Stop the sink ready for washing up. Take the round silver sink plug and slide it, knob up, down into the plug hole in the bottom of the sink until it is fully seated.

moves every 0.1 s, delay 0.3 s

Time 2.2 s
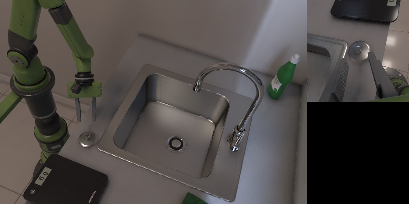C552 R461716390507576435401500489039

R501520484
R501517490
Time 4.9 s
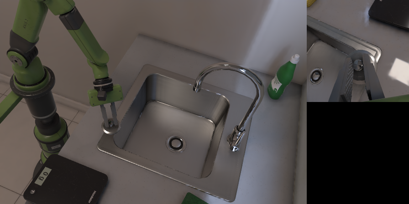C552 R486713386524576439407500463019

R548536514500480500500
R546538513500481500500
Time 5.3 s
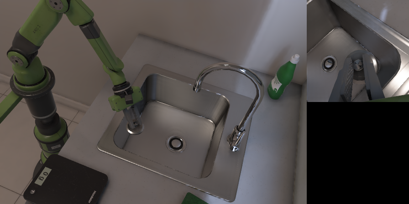C552 R511725393542575449423500436019

R529529508501489500500
R523523507500492500500
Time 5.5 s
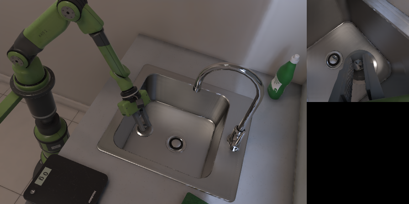C552 R520732396548575455432499427019

R514515505500494500500
R506507502
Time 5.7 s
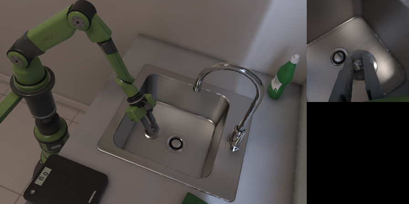C552 R526739399552575460440500420019

hold
hold
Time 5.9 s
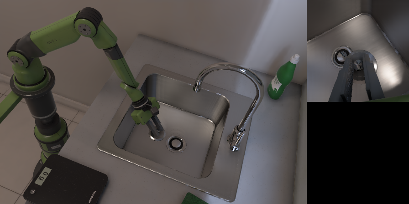C552 R531743400554576463444500417019

hold
R506505502
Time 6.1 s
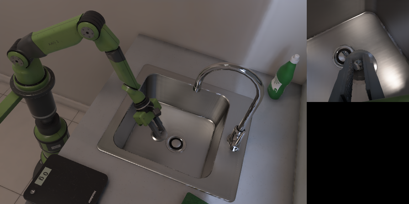C552 R531744400555576464445500416019

R514510503
R522517505
R528521506
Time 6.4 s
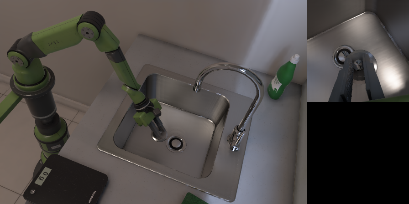C552 R532744400555576464445500416019

R532525507
R534526508
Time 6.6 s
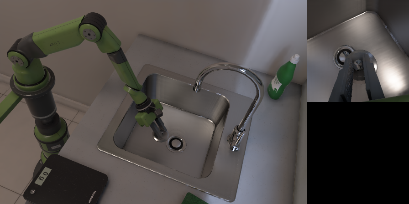C552 R534746401554576464445500417019

R529527506
R522527505
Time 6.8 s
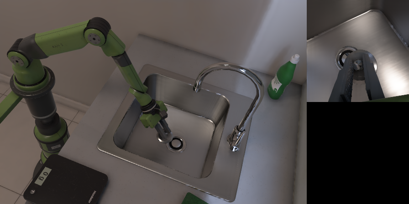C552 R541752403554576464445500417019

R513526503
R507523502
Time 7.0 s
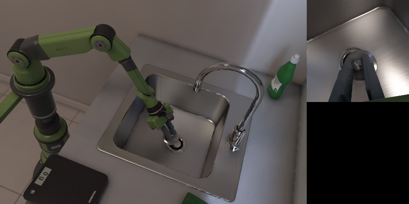C552 R546756404554576464445500417019

R503518500
R501513500
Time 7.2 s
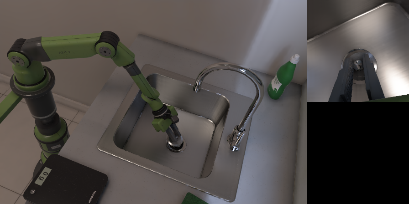C552 R551763405554576464445500417019

R500509500
R499507500
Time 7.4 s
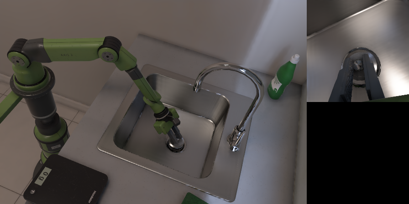C552 R552766405554576464445500416019

R498507500
R498508500
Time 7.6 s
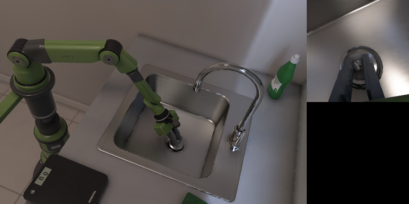C552 R553770406555576464445500416019

R497509500
hold
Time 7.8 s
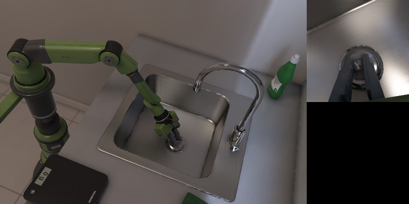C552 R553770405555575464445500417019

hold
R498506500
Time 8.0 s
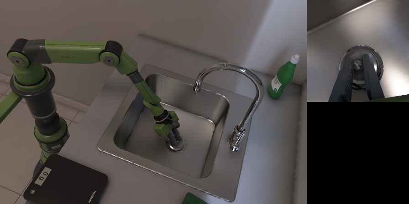C552 R553770405555575463445500417019

R499503500501500501511
R499502500
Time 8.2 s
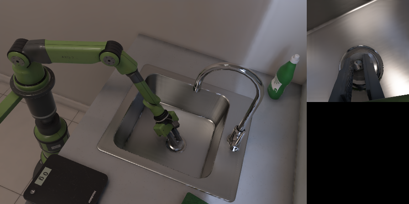C552 R553770405555575463445500417019

hold
hold
